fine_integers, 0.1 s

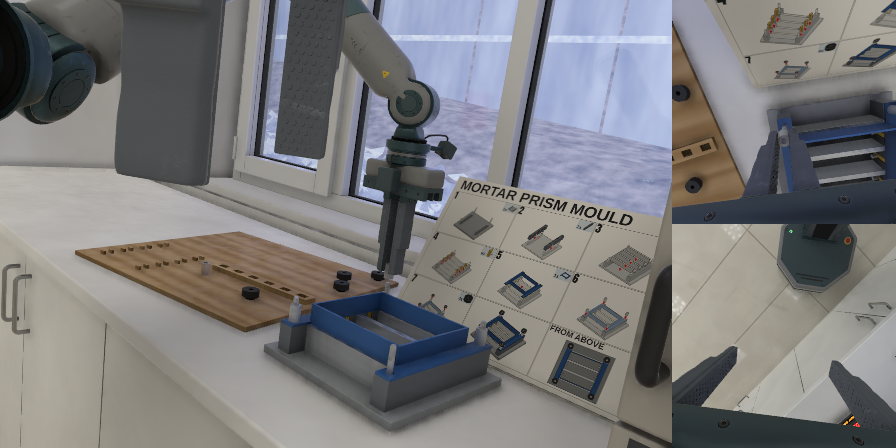R 496 -164 347, 0 0 -100, 0 100 0, 128. L 490 563 123, 0 0 -100, 82 -58 0, 14. Base. Camera 575 -384 361, -19 96 -19, 97 21 13
49582,-16360,34703,-7,-31395,18,12800,48964,56254,12310,27866,14427,-13,1403,0,0,0

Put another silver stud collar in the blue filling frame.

49587,-16367,34698,-4,-31405,4,12800,49068,56212,11559,27868,14426,-7,0,1,1,1
